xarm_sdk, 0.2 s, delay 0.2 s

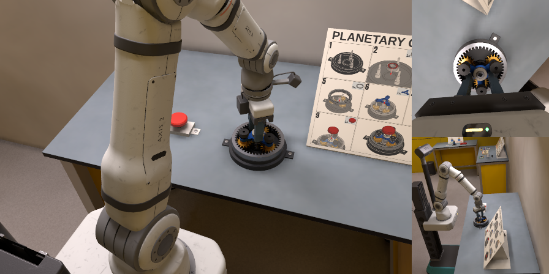R 459 -85 69, 0 0 -100, -82 -58 0, 36. Camera -187 -273 710, 64 33 -70, 39 -92 -7
arm.set_servo_cartesian([459.1, -85.3, 68.6, 180.0, 0.1, -54.9])
arm.set_gripper_position(279)

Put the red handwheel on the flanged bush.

arm.set_servo_cartesian([459.6, -84.3, 83.7, 180.0, 0.1, -54.8])
arm.set_gripper_position(587)
